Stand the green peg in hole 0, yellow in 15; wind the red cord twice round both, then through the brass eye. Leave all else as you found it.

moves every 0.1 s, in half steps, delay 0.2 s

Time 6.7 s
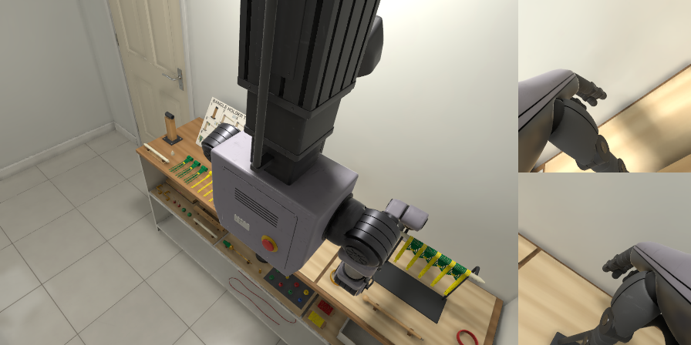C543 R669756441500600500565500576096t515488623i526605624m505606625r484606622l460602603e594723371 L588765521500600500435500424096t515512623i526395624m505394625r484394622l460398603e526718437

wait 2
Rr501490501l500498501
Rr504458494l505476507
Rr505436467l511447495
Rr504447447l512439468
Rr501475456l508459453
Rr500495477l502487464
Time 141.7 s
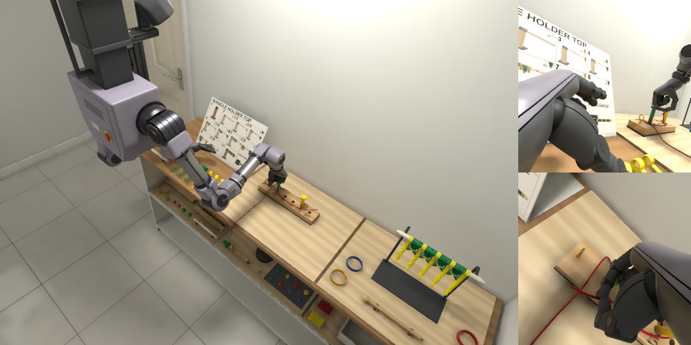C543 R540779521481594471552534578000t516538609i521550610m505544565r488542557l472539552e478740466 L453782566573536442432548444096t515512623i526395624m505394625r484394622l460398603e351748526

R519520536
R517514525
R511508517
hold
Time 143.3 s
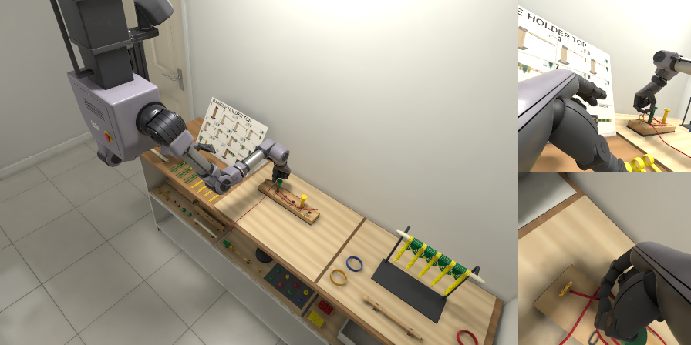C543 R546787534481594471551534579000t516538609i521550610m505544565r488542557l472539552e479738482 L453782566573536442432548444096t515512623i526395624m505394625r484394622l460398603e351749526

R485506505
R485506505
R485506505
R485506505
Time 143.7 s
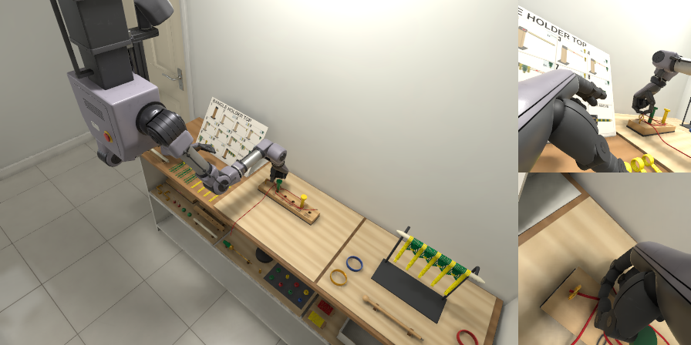C543 R543788535481594471551534579000t516538609i521550610m505544565r488542557l472539552e476739482 L453782566573536442432548444096t515512623i526395624m505394625r484394622l460398603e351749526

R485508505
R485506505
R490504505
R495502502
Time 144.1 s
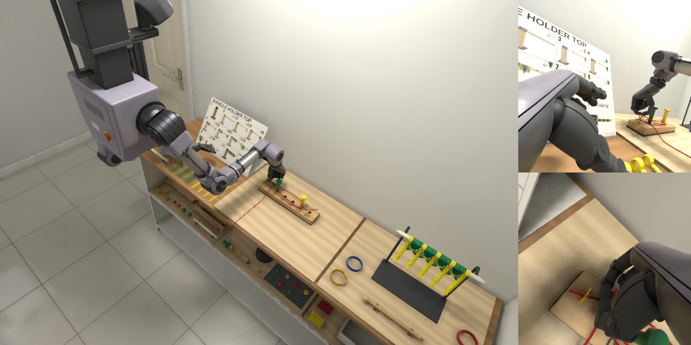C543 R540789536481594471552534578000t516538609i521550610m505544565r488542557l472539552e474741482 L453782566573536442432548444096t515512623i526395624m505394625r484394622l460398603e351749526

R497502501
hold
hold
hold
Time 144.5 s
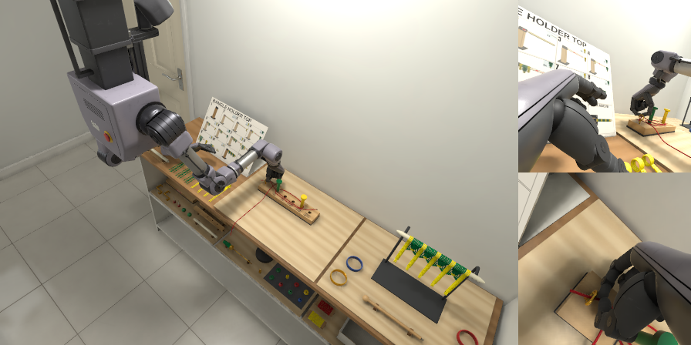C543 R539790537481594471551534579000t516538609i521550610m505544565r488542557l472539552e473741483 L453782566573536442432548444096t515512623i526395624m505394625r484394622l460398603e351749526

Rt500503498i500497497r500500501
Rt500498499i500504499m500500504r500499504l500499503
Rt500492500i501512500m500499507r500499505l500499505
Rt499490501i501514500m500499508r500499506
Rt500491501m500500506r500499505l500499505
Rt500496500r500499504
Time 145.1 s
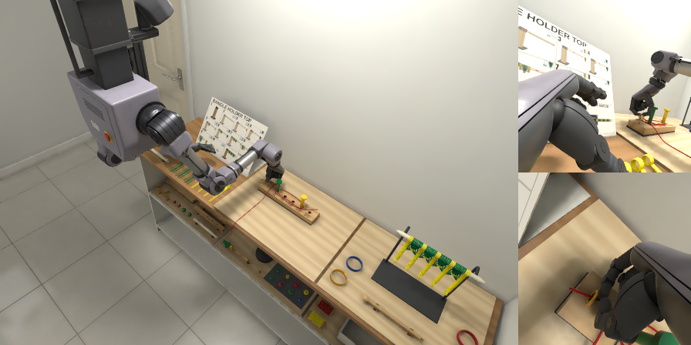C543 R539790537481594471551534579001t516534608i522557609m505543570r489541561l473538556e473741483 L453782566573536442432548444096t515512623i526395624m505394625r484394622l460398603e351749526

hold
hold
hold
hold
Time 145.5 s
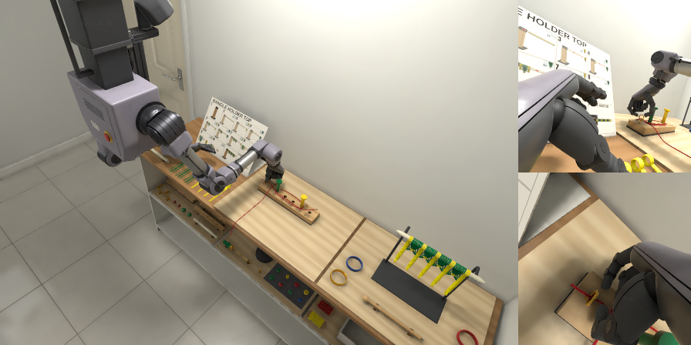C543 R539790537481594471551534579011t515528608i522565609m505544574r489540566l473538560e473741483 L453782566573536442432548444096t515512623i526395624m505394625r484394622l460398603e351749526

R500494500t500499500i500501500
R500488500
R496482501500502500500t500498500i500502500
R491480501500504500500
R482484504500508500500t500497500i500502500
R474490508500512500500t500498500
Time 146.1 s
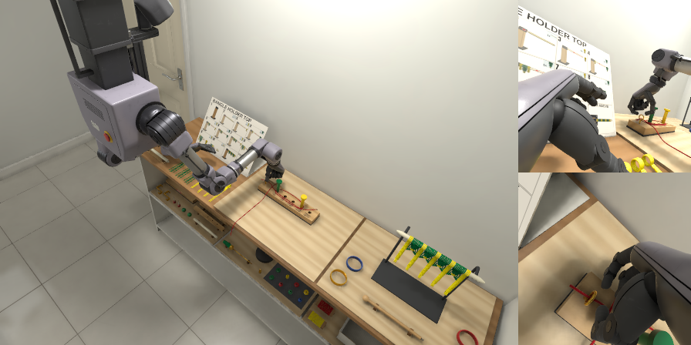C543 R538787537481594471552534578013t515527608i523566609m505544574r489540566l473538560e472741482 L453782566573536442432548444096t515512623i526395624m505394625r484394622l460398603e351749526

R474496508500510500500t500498500i500502500
R483500507500506500500
R492500504499504502500
R497500501
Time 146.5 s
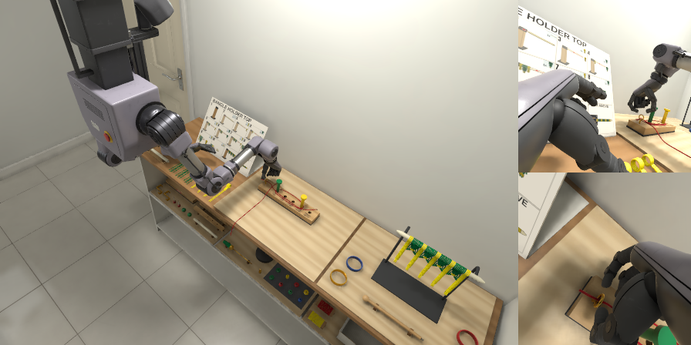C543 R533785538480594473557534575016t515525608i523568609m505544574r489540566l473538560e468743483 L453782566573536442432548445096t515512623i526395624m505394625r484394622l460398603e351749526

hold
hold
R500504500500498500500t500501500i500499500
R497510501500496500500t500502500
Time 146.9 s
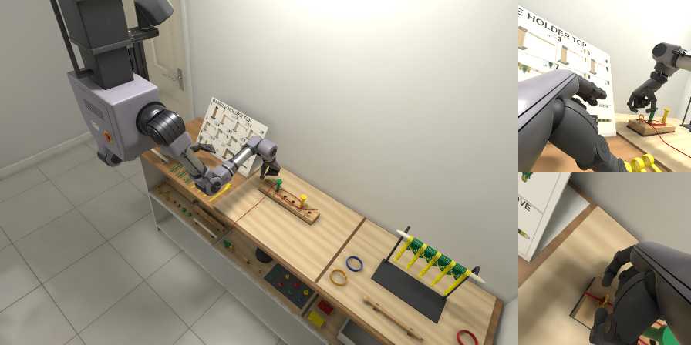C543 R533785539478594473558535574017t515524608i523569609m505544574r489540566l473538560e468743483 L453782566573536442432548444096t515512623i526395624m505394625r484394622l460398603e351749526

R497516503500492500500
R496522505500490500500t501503499i500497499m500500498r500500498l500500498
R499522504501492498500t500502500i500497500m500500501r500500501l500499500
R499522502t500500499i500499500m500499500r500501500l500499500
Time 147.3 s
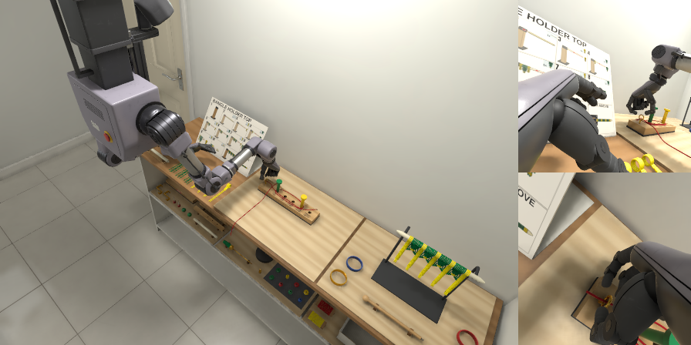C543 R532788539480594472554535576014t516526608i523567609m505544574r489540566l473538559e468743484 L453782566573536442432548444096t515512623i526395624m505394625r484394622l460398603e351749526

R500518500500498500500t500502499i500497499m500500498r500500498l500500499
R501516498t500501500i500499500m500500501r500499500l500501500
R501512498t500501500i500498500m500501500r500499500
R501508498t500502500i500497500m500500498r500500498l500501499
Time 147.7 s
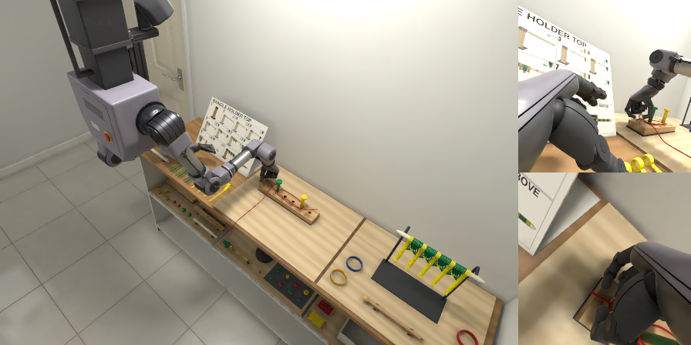C543 R532792539480594471553535578010t516528607i522564608m505543572r489540564l473537558e467743484 L453782566573536442432548444096t515512623i526395624m505394625r484394622l460398603e351749526

Rt500500501i500501501m500500502r500501501l500500501
L498500499
Rm500500503r500500502
Rt500503500i500496500
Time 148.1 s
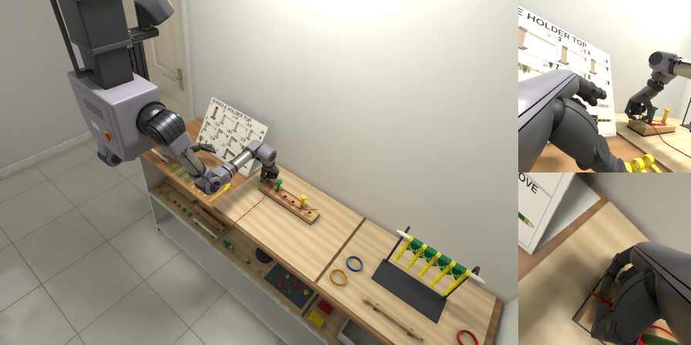C543 R533793540481594472553534578010t516529608i522564610m505543572r489540565l473538559e467743484 L453782566573536442432548444096t515512623i526395624m505394625r484394622l460398603e351749526

Rt500505500m500500502
Ri500495500
Ri500495500
Rt500502500i500495500
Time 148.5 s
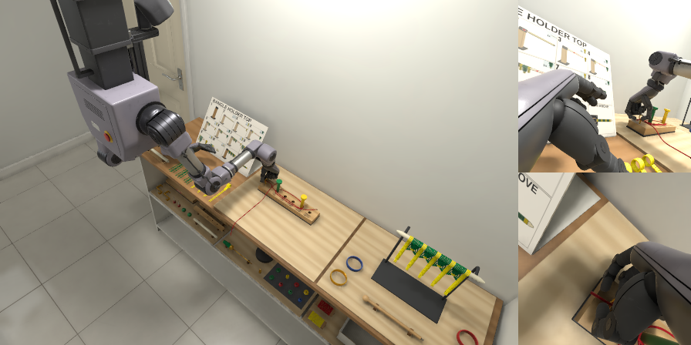C543 R533793540481594472553534578004t516532609i522560610m505543572r489540566l473538560e467743484 L453782566573536442432548444096t515512623i526395624m505394625r484394622l460398603e351749526

Ri500495500
Rt499503500i499495500
Rt499504500i499495500
Ri500495500
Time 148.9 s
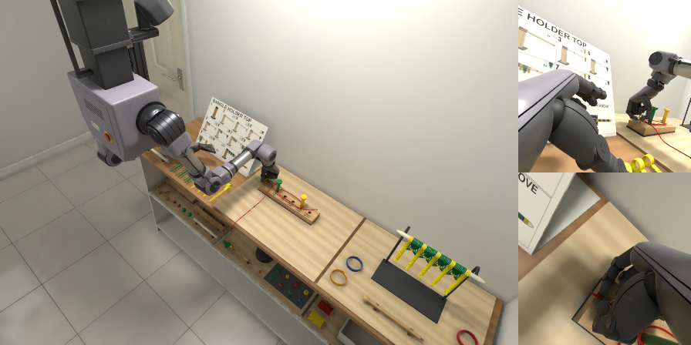C543 R533793540481594472553534578000t516534609i522554610m505543573r489540566l473538560e467743484 L453782566573536442432548444096t515512623i526395624m505394625r484394622l460398603e351749526

Rt500504499i500495499
Rt500505499i500495498
hold
Rt500501499i500499499
Rt500504497i500496497m500500501r500500499l500500499
Rt500505497i499494496m500500497r500500497l500500497
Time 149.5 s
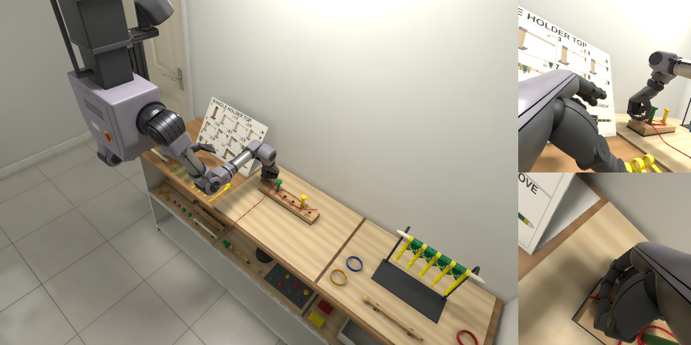C543 R533793540481594472553534578000t516537609i521550610m505543572r489540565l473538559e467743484 L453782566573536442432548445096t515512623i526395624m505394625r484394622l460398603e351749526

hold
Rm500500497r500500497
Rm500500497r500500497l500500498
Rm500500497l500500498
Rm500500497r500500497l500500498
Rm500500497r500501497l500500498
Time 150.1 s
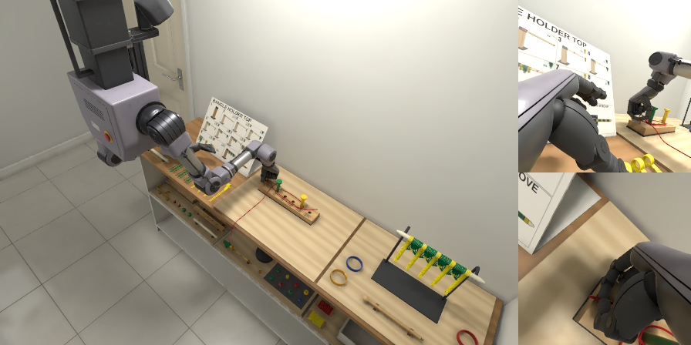C543 R533793539481594471553534578000t516537609i521550610m505544568r489540561l473538556e467743484 L453782566573536442432548444096t515512623i526395624m505394625r484394622l460398603e351749526

Ri500496497l500501498
Rt500504498i500497498m500500499r500501499
R499500502m500500502r500501501l500501500
R497500503
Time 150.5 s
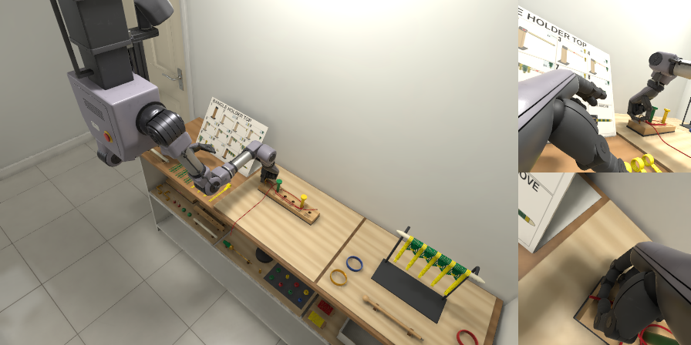C543 R532793539481594471553535578000t516537609i521550610m505544565r488541558l473538553e467743484 L453782566573536442432548444096t515512623i526395624m505394625r484394622l460398603e351749526

R491498507r500500502l500500501
R484498509m500500501
R475498510m500500501
R467498510501498498500
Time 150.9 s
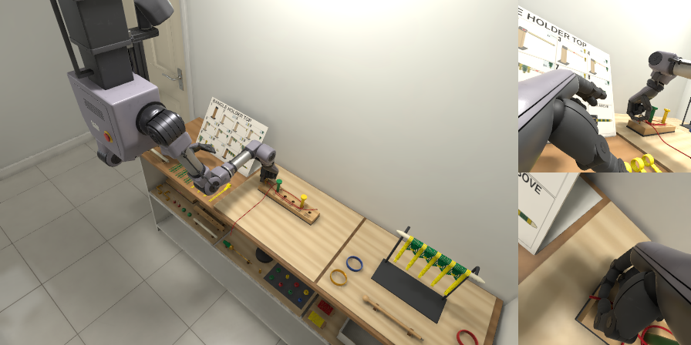C543 R531793540481594472553534578000t516537609i521550610m505544567r488541560l473539554e466743485 L453782566573536442432548444096t515512623i526395624m505394625r484394622l460398603e351749526

R456498504503496497500
R448500499508492496500
R441504488510486495500
R439506481512478496500
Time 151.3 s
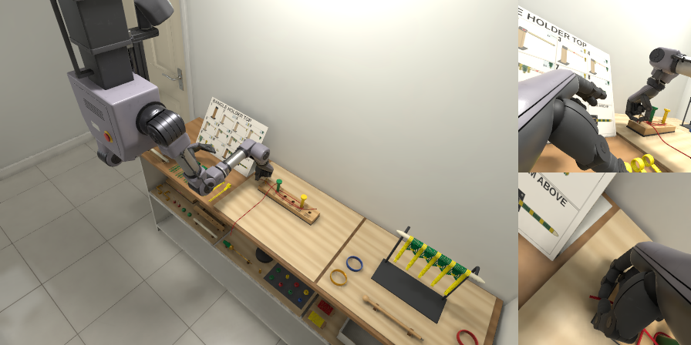C543 R524793541483595473552532579000t516537609i521550610m505544568r488541560l473539554e461745484 L453782566573536442432548445096t515512623i526395624m505394625r484394622l460398603e351749526

R437506469512468496500
R439508462515460495500
R440510454515454495500i500496498
R442514448516452497500t500505498r500500499
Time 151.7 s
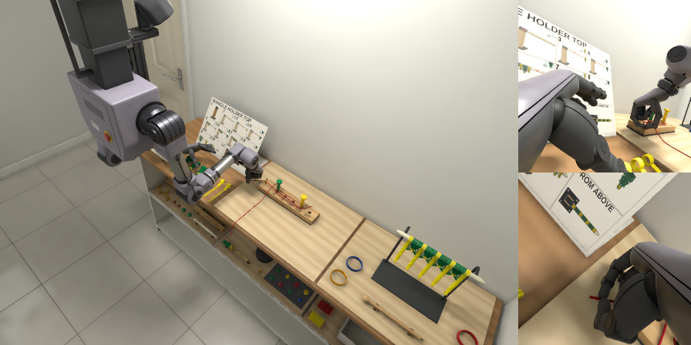C543 R510794536492598480534522591000t516537609i521550610m505544568r488541560l473539554e447749472 L453782566573536442432548445096t515512623i526395624m505394625r484394622l460398603e351749526

R443516444517454500500i500495497m500500499
R445520438516458502500m500500498r500500498l500501499
R446522437516462502500r500501498
R451524440516468502500m500500498l500501498
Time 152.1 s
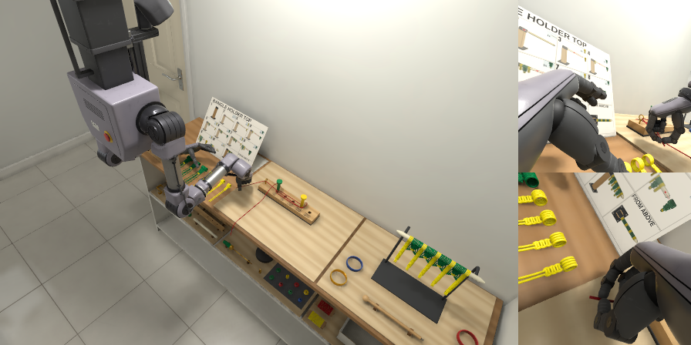C543 R499797525500599489503511599000t516537609i521550610m505544567r488541559l473539554e442748452 L453782566573536442432548445096t515512623i526395624m505394625r484394622l460398603e351749526

R456524444512476502500
R462524451510484501500
R472520465506490502500
R480518474t500504498i500496498m500500501r500500501l500499501
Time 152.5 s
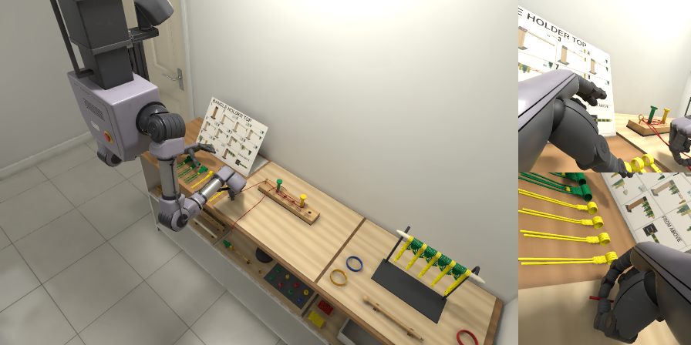C543 R489802514501600498485502599000t516537609i521550610m505544565r488542558l472540552e440743434 L453782566573536442432548445096t515512623i526395624m505394625r484394622l460398603e351749526

R489514483r500499501
R493510489m500500502r500499502l500499502
R496504492
R498504495500500500500m500500502
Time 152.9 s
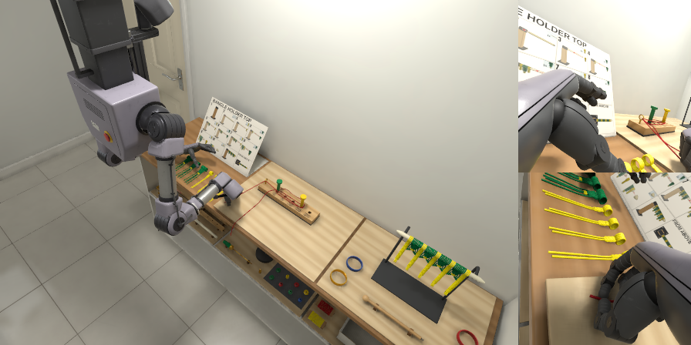C543 R487804510500600500483500599000t516537608i521550610m505544566r488542559l473539553e439741430 L453782566573536442432548445096t515512623i526395624m505394625r484394622l460398603e351748526

hold
hold
R494502494t500505498i499495497m500500499
R489502490500498500500m500500498r500500499l500501499
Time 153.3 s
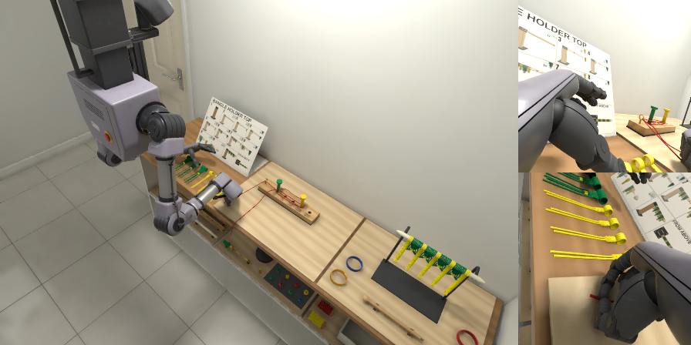C543 R487804510500600500483500599000t516537608i521550610m505544568r488541560l473539554e439741429 L453782566573536442432548444096t515512623i526395624m505394625r484394622l460398603e351749526

R482502485500494500500m500500497r500501498
R479500482500492500500l500501498
R476500479499492502500
R476500479500492500500
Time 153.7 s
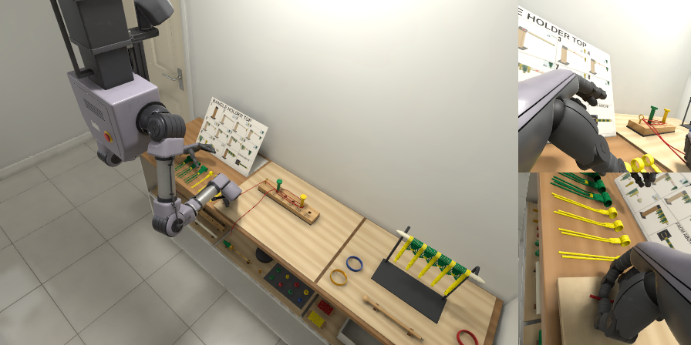C543 R484804507500600500479500598000t516537609i521550610m505544565r488542558l472540553e438739426 L453782566573536442432548445096t515512623i526395624m505394625r484394622l460398603e351749526

R477502481500492500500t500503499i500496498m500500501l500499501
R480502485500494500500m500500502r500499501
R485504488499496502500r500499502l500499502
R489504490500496500500m500500502
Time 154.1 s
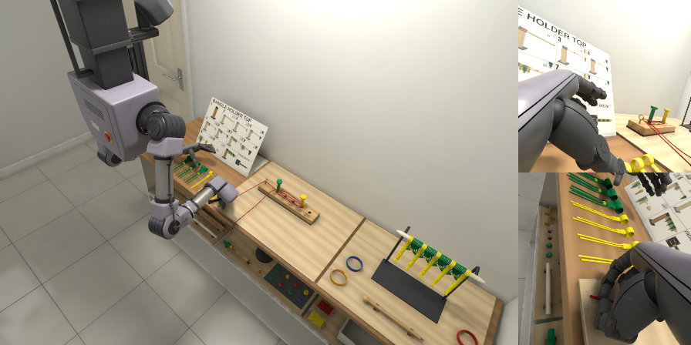C543 R479804504500600500474500597000t516537609i521550610m505544566r488542558l473539553e436737422 L453782566573536442432548445096t515512623i526395624m505394625r484394622l460398603e351749526

hold
Rt501504498
Ri500495497m500500499
Rt501505498r500500499l500500499
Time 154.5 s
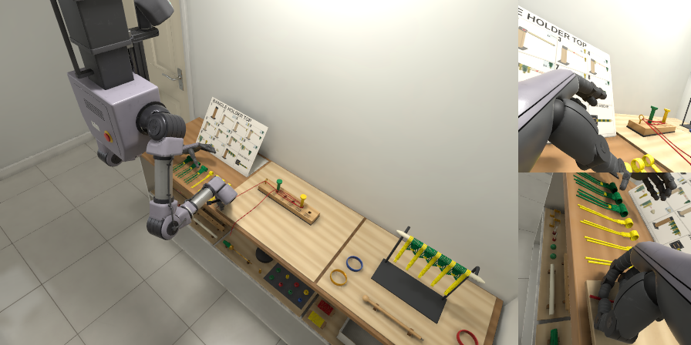C543 R478804503500600500473500596000t516537608i521550610m505544567r488541560l473539554e435736421 L453782566573536442432548444096t515512623i526395624m505394625r484394622l460398603e351749526

Rm500500498r500501498l500501499
Rm500500498l500501498
Rt500505498
Rt500502499i500500499m500500501r500499501l500500501
Rt500495500i501509500m500500506r500499505l500499504
Rt500490501i502515500m500499508r500498507l501498506
Rt500489502i502515500m500500507r500499507l500498506
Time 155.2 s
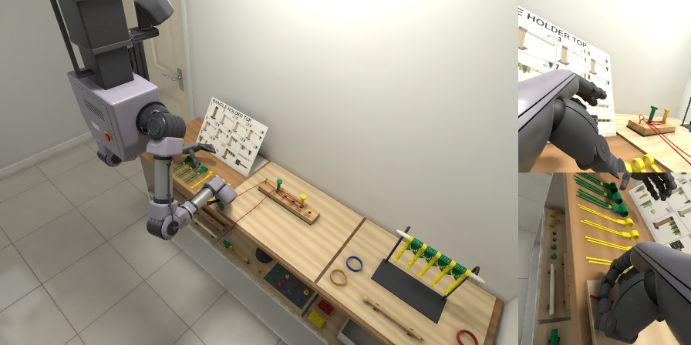C543 R478804503500600500473500596000t516537608i521552609m505544567r488541559l473539554e435736421 L453782566573536442432548444096t515512623i526395624m505394625r484394622l460398603e351749526

Rt499489503i501512501m500500504
Rt500492501i501508500
Rt499493500i500502500
Rt500494500
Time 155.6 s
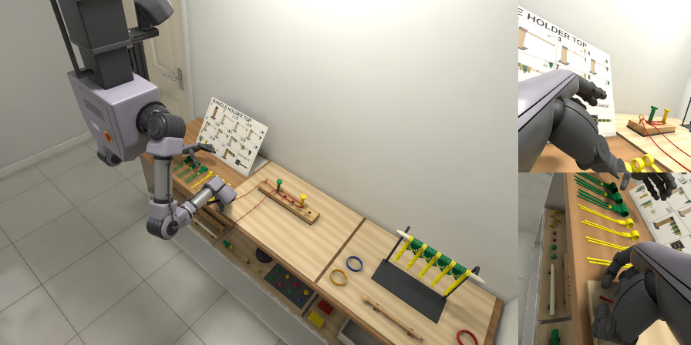C543 R478804503500600500473500596012t516528608i523568609m505544574r489540566l473537560e435736421 L453782566573536442432548444096t515512623i526395624m505394625r484394622l460398603e351749526

Rt500501500r500500499l500500499
Rt501506499i500496499m500500497r500500497l500500498
Rl500500497
Rt500505499m500500497r500500497
